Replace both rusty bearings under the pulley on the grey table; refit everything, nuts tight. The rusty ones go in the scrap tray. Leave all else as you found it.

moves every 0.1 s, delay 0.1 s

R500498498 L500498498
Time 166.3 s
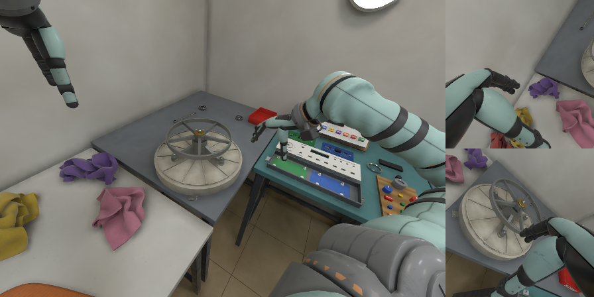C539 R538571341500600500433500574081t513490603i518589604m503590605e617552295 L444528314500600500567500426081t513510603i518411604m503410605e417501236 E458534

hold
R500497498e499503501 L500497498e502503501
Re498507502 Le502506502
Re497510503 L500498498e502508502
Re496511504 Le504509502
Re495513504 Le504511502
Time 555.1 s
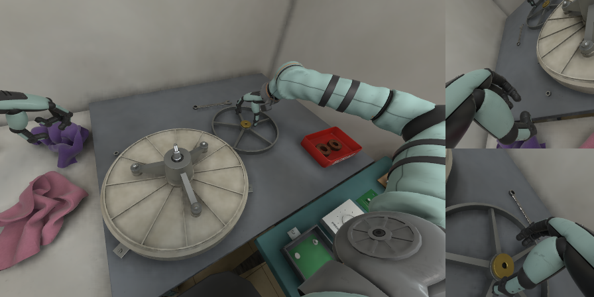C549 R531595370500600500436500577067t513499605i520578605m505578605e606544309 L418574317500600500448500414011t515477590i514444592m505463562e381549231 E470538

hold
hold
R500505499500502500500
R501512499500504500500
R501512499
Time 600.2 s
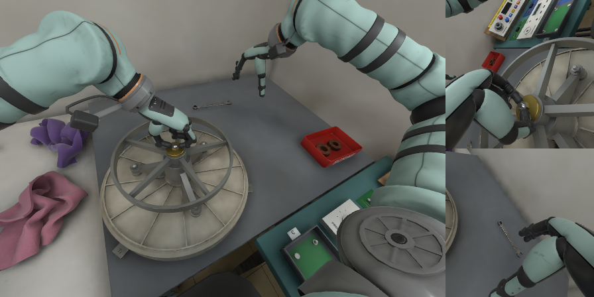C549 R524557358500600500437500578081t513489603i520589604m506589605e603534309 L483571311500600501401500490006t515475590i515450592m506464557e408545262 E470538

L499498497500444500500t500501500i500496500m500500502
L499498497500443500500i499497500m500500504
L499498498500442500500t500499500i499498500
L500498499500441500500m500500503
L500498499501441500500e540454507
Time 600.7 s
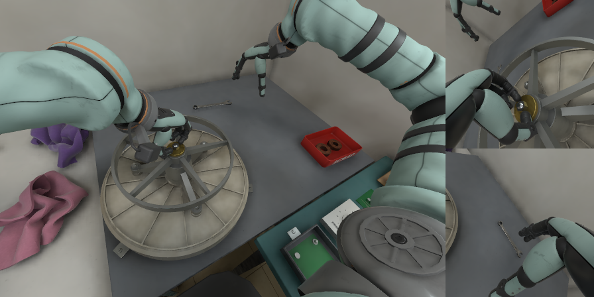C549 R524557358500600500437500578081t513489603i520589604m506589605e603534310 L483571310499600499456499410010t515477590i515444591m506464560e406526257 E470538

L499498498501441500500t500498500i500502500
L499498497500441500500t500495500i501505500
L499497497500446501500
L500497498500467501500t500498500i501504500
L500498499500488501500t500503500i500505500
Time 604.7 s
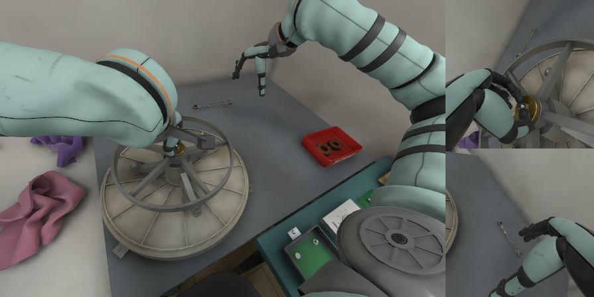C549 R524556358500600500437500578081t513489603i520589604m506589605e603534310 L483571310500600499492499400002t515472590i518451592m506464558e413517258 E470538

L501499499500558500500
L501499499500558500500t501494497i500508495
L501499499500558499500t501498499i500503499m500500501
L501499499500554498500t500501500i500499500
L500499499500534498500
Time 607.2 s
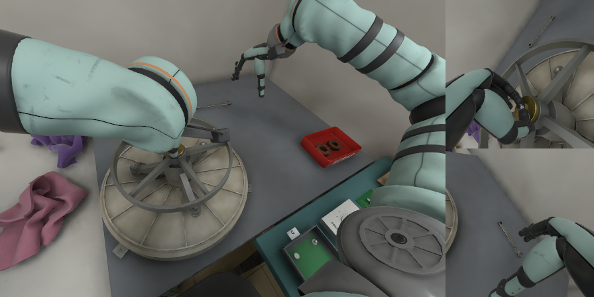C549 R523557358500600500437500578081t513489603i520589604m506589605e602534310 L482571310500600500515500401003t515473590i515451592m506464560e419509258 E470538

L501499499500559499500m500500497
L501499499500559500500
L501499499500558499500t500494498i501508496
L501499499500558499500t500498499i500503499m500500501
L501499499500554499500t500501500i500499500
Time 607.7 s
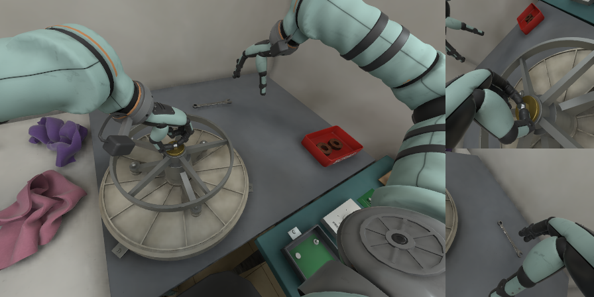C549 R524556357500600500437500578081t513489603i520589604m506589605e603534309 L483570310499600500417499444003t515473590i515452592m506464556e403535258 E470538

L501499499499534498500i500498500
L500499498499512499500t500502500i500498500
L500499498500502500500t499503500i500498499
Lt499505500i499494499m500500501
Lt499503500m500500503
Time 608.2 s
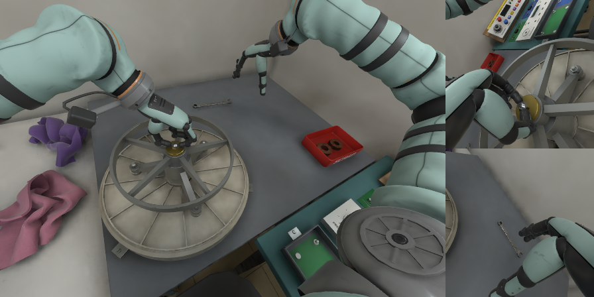C549 R524556357500600500437500578081t513489603i520589604m506589605e603534309 L484570310500600500400500493006t515475590i515449592m505464557e409543262 E470538

Lt500501500m500500504
L500499498500499500500t500499500i500499500
L499498498500493500500m500500502
L499498498500485500500
L499498498500478500500
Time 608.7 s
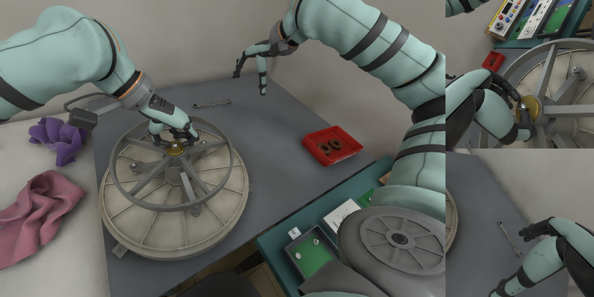C549 R524556357500600500437500578081t513489603i520589604m506589605e603534309 L484570310500600500401500488011t514477590i514444592m505464561e408542262 E470538

L499498498500472500500
L499499498500465500500m500500501
L499499498500460500500
L499498498500458500500
L499498498500459500500e510470498
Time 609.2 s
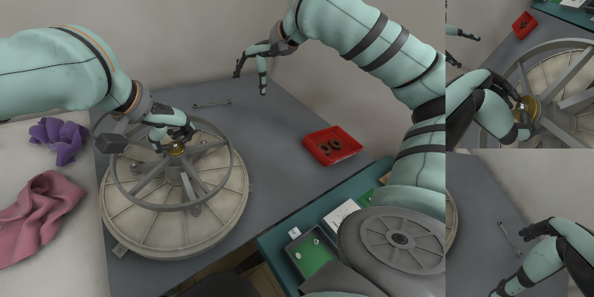C549 R524556358500600500437500578081t513489603i520589604m506589605e603534309 L483570310500600500424500435011t514477590i514444592m505464562e403532257 E470538

L499498499501465500500
L500498499501470500500
L499499498500476500500
L499499499500483500500t500498500i500503500
L500499499500491500500t500496500i500505500
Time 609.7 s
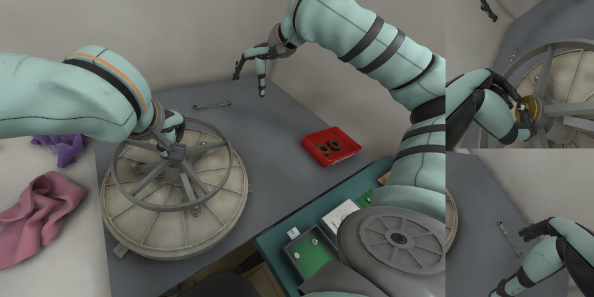C549 R524557358500600500437500578081t513489603i520589604m506589605e602534310 L482571311500600501477500403011t514477590i514444592m505464563e409518257 E470538

L500498498t500496500
Li501505500
Lt500502500i501505500
Lt500503500i501505500
Lt500501500i500501499
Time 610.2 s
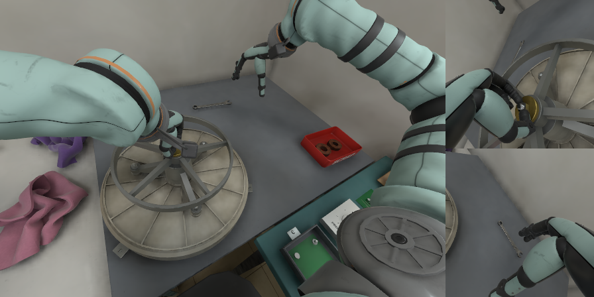C549 R524557358500600500437500578081t513489603i520589604m506589605e603534310 L483571311500600500485500401005t514474590i515450592m505464563e411516257 E470538

Lt501492497i501507495m500500498
Lt502484493i503513491m500500497
Lt503480489i504517487
Lm500500497
Lt503480488i505519486m500500497
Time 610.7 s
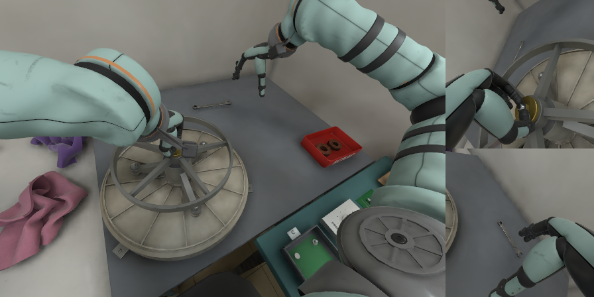C549 R524557358500600500437500578081t513489603i520589604m506589605e603534310 L483571311500600500485500401003t515473590i515452591m506464560e411516257 E470538

L499499498500503500500
L500499499500517500500m500500497
L500499499500531500500
L500499499500536499500
L500499499500536499500m500500498
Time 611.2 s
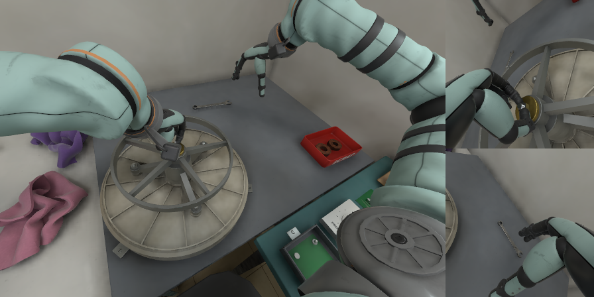C549 R524557358500600500437500578081t513489603i520589604m506589605e603534310 L483571311499600500461500408003t516473590i515452592m506464556e407522256 E470538

L501499499501535500500
L501499499501534500500
L500499499500532499500m500499499
L500499499500531500500
L501499499500529500500
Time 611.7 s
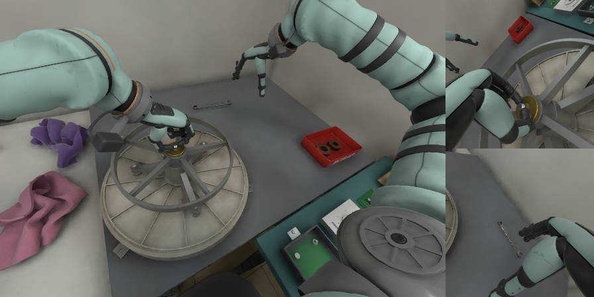C549 R524557358500600500437500578081t513489603i520589604m506589605e603534310 L483571311500600500413500451003t516473591i515452592m506463554e404536258 E470538

L500499498500527500500
L500499498500524500500
L500499498501522500500
L500499497501519500500
L500499497500514500500t499485491i504516489
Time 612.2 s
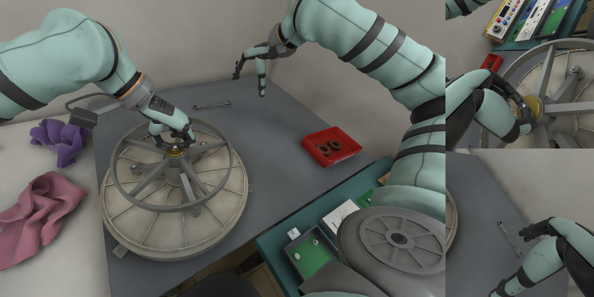C549 R524557358500600500437500578081t513489603i520589604m506589605e603534309 L483571311500600500400500498003t519473591i515451592m506463553e409543263 E470538

L500500498500507500500t498494498i501506497
Lt499500500i500499500
L499500498500501500500t499501500
L499500498t499502500i499498500
Lt500503500i500498500
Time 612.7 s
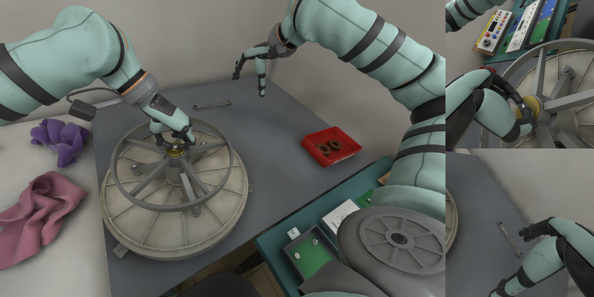C549 R524557358500600500437500578081t513489603i520589604m506589605e603534310 L484571311501600500401501512005t519474591i515450592m506463553e412544265 E470538

Lt499506500i499493499m500500501
Lt497504500m500501505
Lt497501500i500496500m500500505
L500498498500499500500t497499500m500500505
L500498498500492500500i500501500m500500505
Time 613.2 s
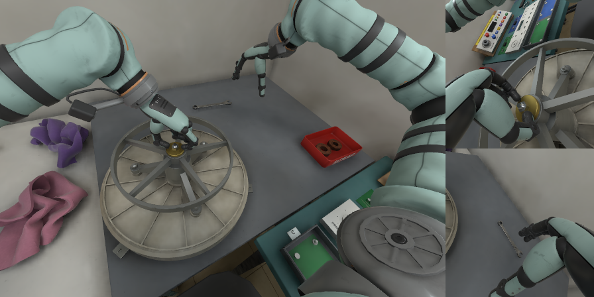C549 R524557358500600500437500578081t513489603i520589604m506589605e603534310 L483571311501600500401501512013t517479591i514443592m506463557e412544264 E470538

L499498499500484500500
L499498498500475500500
L499498498500468500500
L499498498500461500500
L499498498500456500500
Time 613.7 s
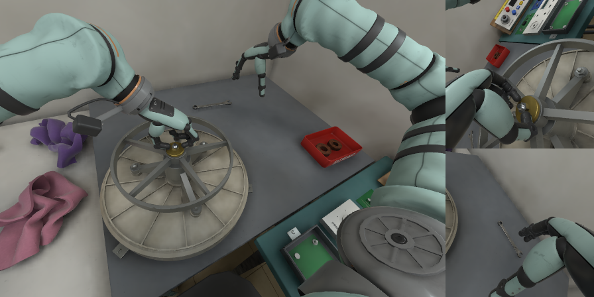C549 R524557358500600500437500578081t513489603i520589604m506589605e603534310 L483571311500600500403500475011t515478591i514444592m506463562e406540260 E470538

L499498498500452500500
L499498498500450500500
L499498498501451500500
L499498498501453500500
L499498499500459500500
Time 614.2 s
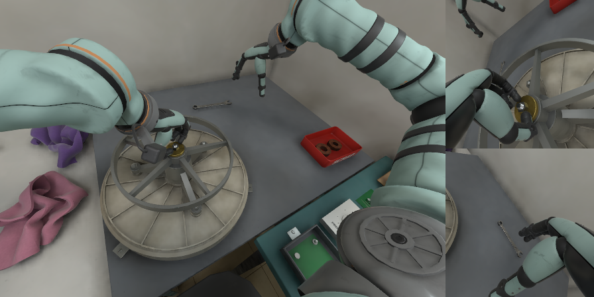C549 R524557358500600500437500578081t513489603i520589604m506589605e603534310 L483571310500600500460500408011t515478591i514444592m506463562e407520256 E470538

L500498499500467500500
L499498499500474500500
L499498498500481500500t499498500i500503500
L499498498500490500500t500495500i501505500
Li501505500
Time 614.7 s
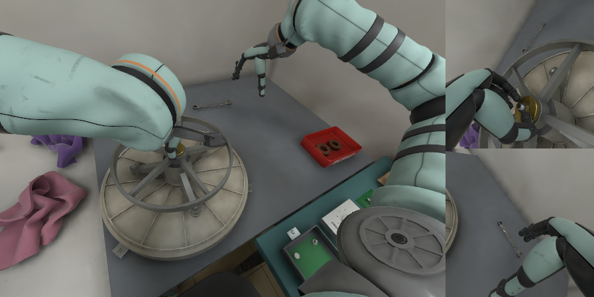C549 R524557358500600500437500578081t513489603i520589604m506589605e602534310 L482571310500600500517500402011t515477591i514445592m506463562e421506257 E470538

Li501505500
Lt500503500i501505500
Li500505500
Lt500494497i501507496m500500499
Lt501486493i502512491m500500497
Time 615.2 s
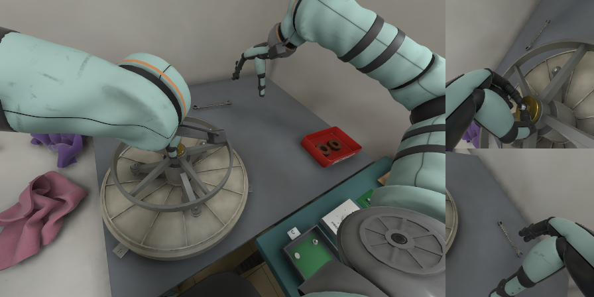C549 R524557358500600500437500578081t513489603i520589604m506589605e603534310 L482571310500600500520500402006t515476591i516451592m506463562e422505257 E470538

Lt502480489i504517486
Lt502483491i503516488m500500497
L501499498t502482489i503518486m500500497
hold
L500499498500502500500m500500497
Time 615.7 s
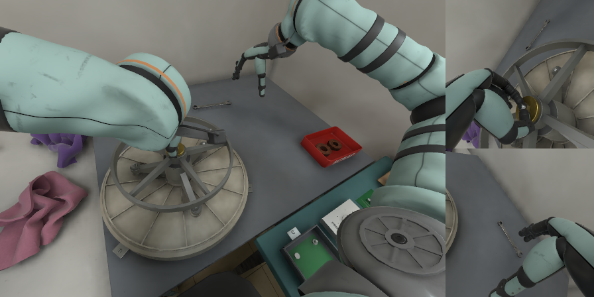C549 R524557358500600500437500578081t513489603i520589604m506589605e603534310 L482571310500600500520500402003t514473590i516451592m506463558e422505257 E470538

L501499498500513500500
L501499499501525500500
L501499499500530500500m500500498
L501499499500530500500
L502499499500528500500
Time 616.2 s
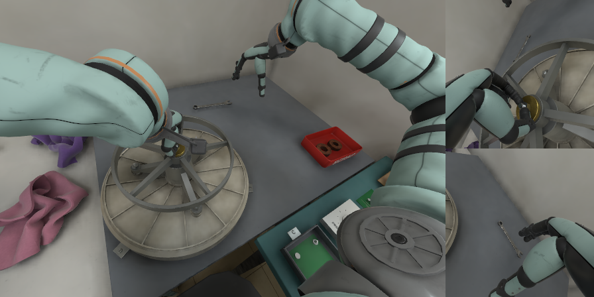C549 R524557358500600500437500578081t513489603i520589604m506589605e603534310 L483571311500600500488500401003t517473590i515452592m506463555e413513256 E470538

L501499499501527500500m500499499
L501499499500526499500
L501499498500524499500
L501499498500522500500
L501500498500519500500
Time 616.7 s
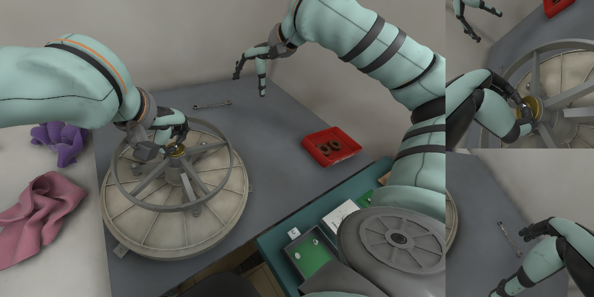C549 R524557358500600500437500578081t513489603i520589604m506589605e603534310 L483571311500600500442500418004t519473590i515451592m506462553e405525255 E470538

L500500498500516500500
L500500498500513500500t498486492i503515490
Lt498495498i501506497
Lt500501500i500499500
Lt500502500
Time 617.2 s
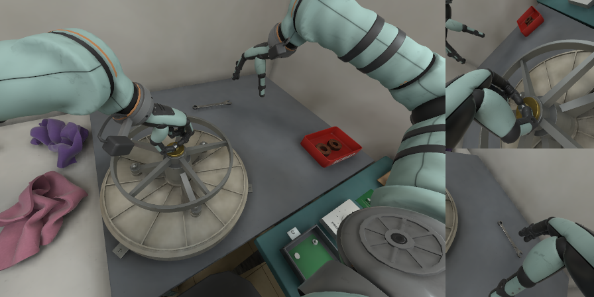C549 R524557358500600500437500578081t513489603i520589604m506589605e603534310 L483571311500600500423500436004t520473590i515452592m506462553e403530257 E470538

Lt500503500i500497500
Lt500503500i499497500
L499498499t499505500i499493500m500500501
Lt497502500m500501505
L500498498501501500500t496501500m500500505
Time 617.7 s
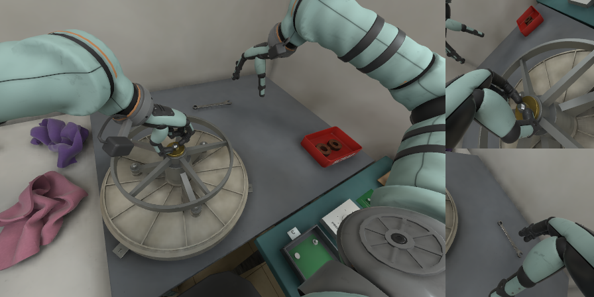C549 R524557358500600500437500578081t513489603i520589604m506589605e603534310 L483571311500600500423500436010t519477590i515447592m506462553e403531257 E470538

Lt497499500m500500505
L499499499500500500500t498499500m500500505
L499498499
L500492498t499500500i500501499
L500486498
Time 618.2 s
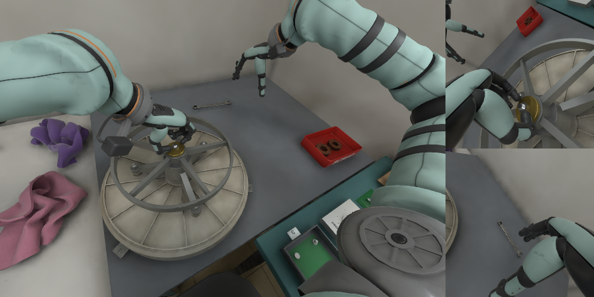C549 R524557358500600500437500578081t513489603i520589604m506589605e603534310 L483571311500600500423500436011t515477590i514443592m506463561e403531256 E470538

L500485499
L500484499
L500479498
L497475497t499503500i499497500
L485476494500498500500t499509500i499491500
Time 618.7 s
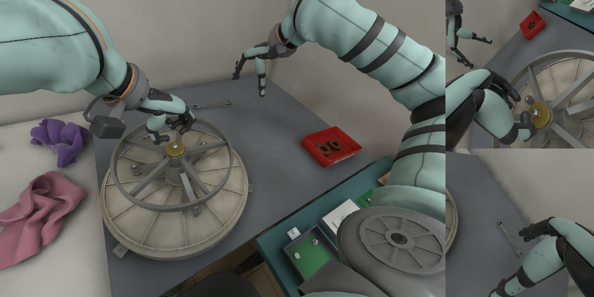C549 R524557358500600500437500578081t513489603i520589604m506589605e603534310 L483562311500600500423500436011t515477590i514444591m506463562e404526256 E470538

L470479490500496500500t498514502i498486501
L457486486500494499500t499515507i499484508
L448494484500493500500t499515511i499483513
L444498484500492500500t500516511i500486511
L444498483499492500500t501515506i501490505
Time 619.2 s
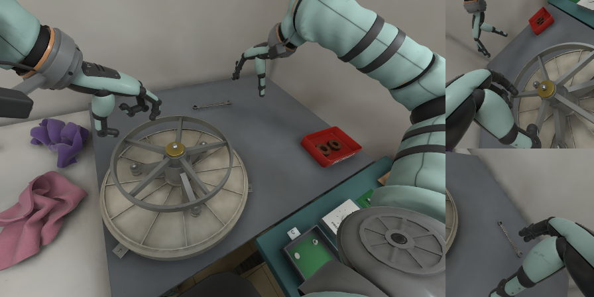C549 R524557358500600500437500578081t513489603i520589604m506589605e603534310 L465554306500600501429501430039t513495598i512424600m506463562e393523243 E470538

L445498483499493501500i501493500
L445498483500493501500t500504500
L445498483500492500500t499502499
L446498484499492500500
L451499485499494501500
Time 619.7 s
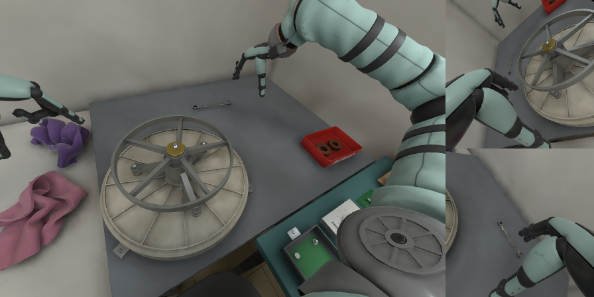C549 R524557358500600500437500578081t513489603i520589604m506589605e603534310 L435553297501600501440501420060t513510604i513411604m506463562e380526219 E470538

L458499487500495501500t500501500
L467498490500495501500
L477498493499496500500
L488499496
hold
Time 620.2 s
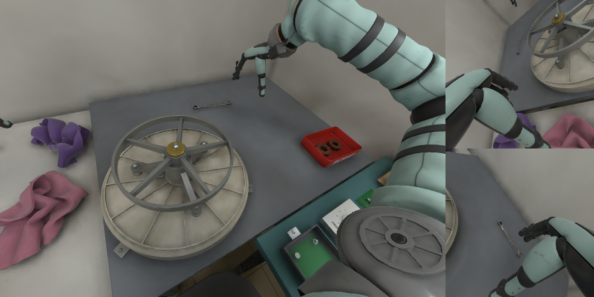C549 R524557358500600500437500578081t513489603i520589604m506589605e603534310 L413553291501600500448501415061t513511603i513411604m506463562e377527205 E470538

hold
hold
hold
hold
hold
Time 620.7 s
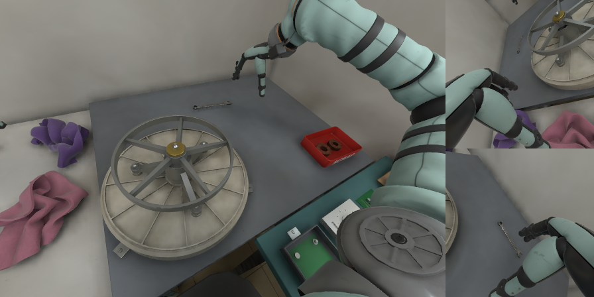C549 R524557358500600500437500578081t513489603i520589604m506589605e603534310 L412553291500600500448500414061t513511603i513411604m506463562e377527205 E470538

L500498499
hold
hold
hold
hold
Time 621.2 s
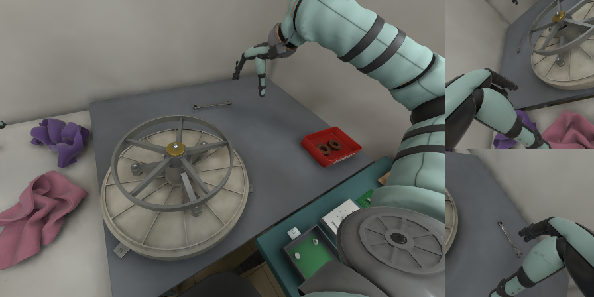C549 R524557358500600500437500578081t513489603i520589604m506589605e603534310 L412553291500600500448500414061t513511603i513411604m506463562e377527205 E470538

done
